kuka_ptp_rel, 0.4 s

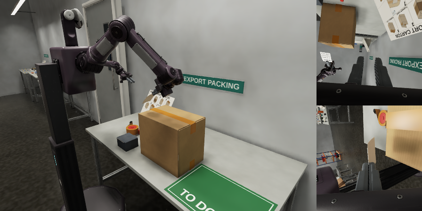R joints -15 126 -45 95 49 80 -14, 352 -411 448, -3 84 -54, 8 -54 -84, 0. L joints 84 51 -100 58 -43 65 37, 617 239 391, 10 -90 -42, 99 11 0, 20. Torso joints 895. Base. Camera -322 -1241 725, 61 73 -32, 76 -65 -3

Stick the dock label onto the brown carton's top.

R: PTP_REL {A1 -0.65, A2 -5.49, A3 2.53, A4 -13.78, A5 -4.56, A6 7.94, A7 2.16}
L: PTP_REL {A1 -0.01, A2 0.01, A3 -0.05, A4 -0.07, A5 0.02, A6 0.10, A7 -0.05}
